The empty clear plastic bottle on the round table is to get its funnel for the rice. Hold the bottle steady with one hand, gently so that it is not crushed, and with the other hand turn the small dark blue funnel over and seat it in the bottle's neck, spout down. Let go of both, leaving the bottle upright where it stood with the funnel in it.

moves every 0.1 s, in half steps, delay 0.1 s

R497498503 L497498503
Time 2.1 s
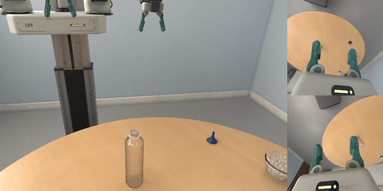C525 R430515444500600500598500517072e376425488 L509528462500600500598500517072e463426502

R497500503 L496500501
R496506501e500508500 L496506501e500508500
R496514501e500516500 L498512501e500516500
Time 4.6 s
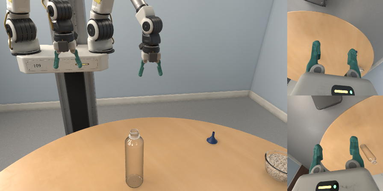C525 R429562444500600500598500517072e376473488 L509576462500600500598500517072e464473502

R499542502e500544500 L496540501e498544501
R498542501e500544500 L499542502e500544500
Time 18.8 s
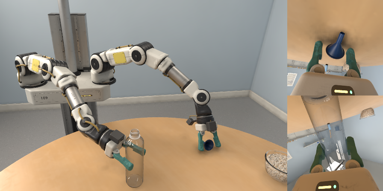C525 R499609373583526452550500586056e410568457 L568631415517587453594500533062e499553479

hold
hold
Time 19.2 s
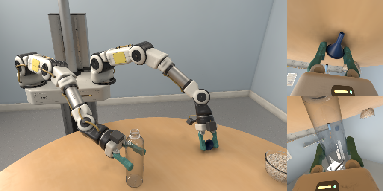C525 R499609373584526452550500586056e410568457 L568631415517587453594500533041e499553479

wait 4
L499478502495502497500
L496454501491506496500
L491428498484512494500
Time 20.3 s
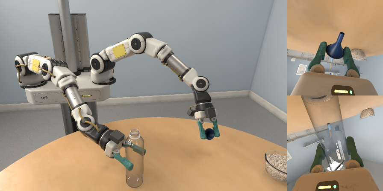C525 R499609374584526452550500587056e410568457 L563613412515577437598499522041e497538487

L419426454474522497500
L414432451475520499500
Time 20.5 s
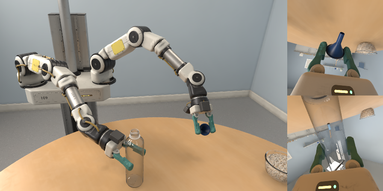C525 R499609373584526452550500587056e410568457 L556605407511570430599499515041e494534490

L412434449473520499500
L409434448473520499500
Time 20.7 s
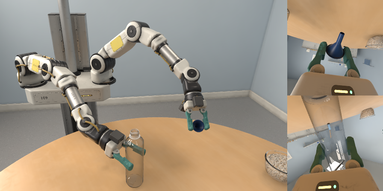C525 R499609373584526452550500587056e410568457 L547598402507564423600499508041e493530493

L409434448471522500500
L407432449469524500500
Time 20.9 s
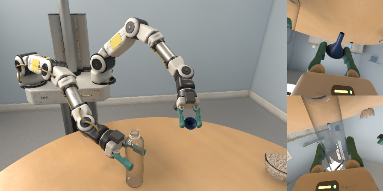C525 R499609373584526452550500587056e410568457 L535590395500554416600499499041e492528495

L408430452468524503500
L409428454464528506500
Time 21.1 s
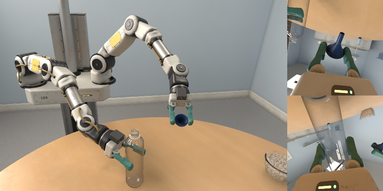C525 R499609373584526452550500587056e410568457 L526583390492545411600499491041e492527497

L412428460460530507500e516514506
L426434470457532510500e523522502
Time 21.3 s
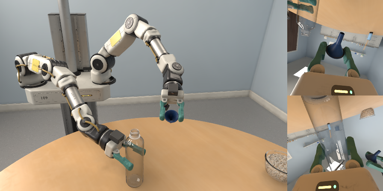C525 R499609374584526452550500587056e410568457 L519578387485536408599500483041e493528498

L435438480456532512500e531532500
L441446483456534514500e540548495
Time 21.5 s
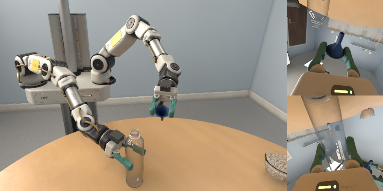C525 R499609373584526452550500587056e410568457 L511570383471517406595500470041e496530498

L441458481459532515500e547564489
L440478471467526515500e547576483
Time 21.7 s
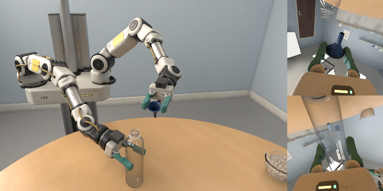C525 R499609374583526452550500586056e410568457 L506567382462506408592499462041e500536497

L442496464476518513500e539578475
L451508466486512508500e526568472
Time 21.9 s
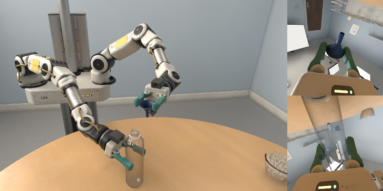C525 R499609374583526451550500586056e410568457 L500565378455495411589500454041e504543495

L462510473491508505500
L477508485494504502500
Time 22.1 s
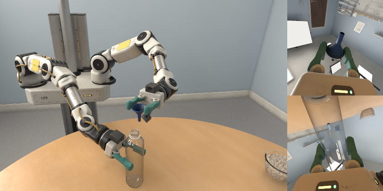C525 R499609373583526452550500586056e410568457 L495567374451489414587500451041e505548493

L490502494
hold
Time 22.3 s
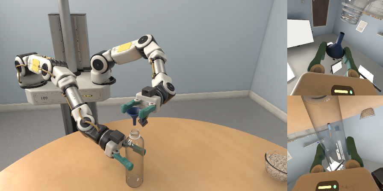C525 R499609373584526452550500586056e410568457 L494567373450488414587499450041e505550492

hold
hold
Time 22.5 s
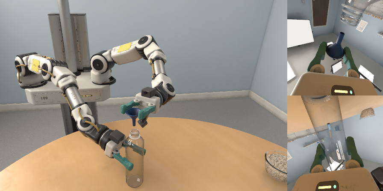C525 R499609373583526452550500586056e410568457 L494567373450488414587499450041e505550492

L501510502501500502500
L502522499
L500530500
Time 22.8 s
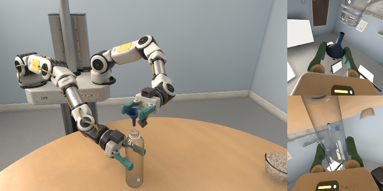C525 R499609373583526452550500586056e410568457 L494569373451488414587500450041e506551491

L498530501
L497528503
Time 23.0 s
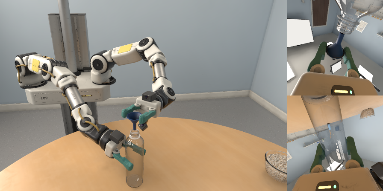C525 R499609373584526452550500586056e410568457 L495573373450488414587500450041e506553491

L499524502
L499522502502500499500
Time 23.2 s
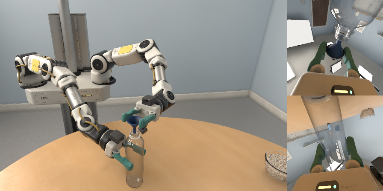C525 R499609373584526452550500586056e410568457 L495575373451488414587500450041e507555490

L497520503
hold
